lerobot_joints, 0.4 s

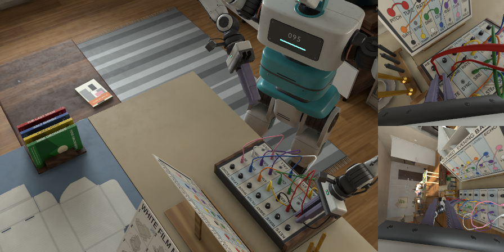R joints 139 38 -122 123 -104 15 -39, 471 41 419, 49 75 -45, -25 -38 -89, 26. L joints 72 67 -88 93 96 -47 -29, 537 308 84, 34 -38 -86, -75 -66 -1, 11. Torso joints 382. Base. Camera 1320 452 1325, -53 -41 -75, -62 79 0
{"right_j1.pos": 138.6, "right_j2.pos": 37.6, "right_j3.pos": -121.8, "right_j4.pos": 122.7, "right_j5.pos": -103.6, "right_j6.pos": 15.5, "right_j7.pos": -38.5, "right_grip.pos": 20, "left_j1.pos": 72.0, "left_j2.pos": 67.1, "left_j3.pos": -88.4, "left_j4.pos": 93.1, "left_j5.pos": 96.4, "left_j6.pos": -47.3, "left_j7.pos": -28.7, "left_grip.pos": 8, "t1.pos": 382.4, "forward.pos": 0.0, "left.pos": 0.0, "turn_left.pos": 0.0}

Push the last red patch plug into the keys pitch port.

{"right_j1.pos": 138.8, "right_j2.pos": 37.2, "right_j3.pos": -122.1, "right_j4.pos": 122.2, "right_j5.pos": -102.4, "right_j6.pos": 15.1, "right_j7.pos": -39.4, "right_grip.pos": 20, "left_j1.pos": 73.0, "left_j2.pos": 66.3, "left_j3.pos": -91.8, "left_j4.pos": 91.8, "left_j5.pos": 97.4, "left_j6.pos": -45.5, "left_j7.pos": -29.5, "left_grip.pos": 0, "t1.pos": 380.6, "forward.pos": 0.0, "left.pos": 0.0, "turn_left.pos": 0.0}
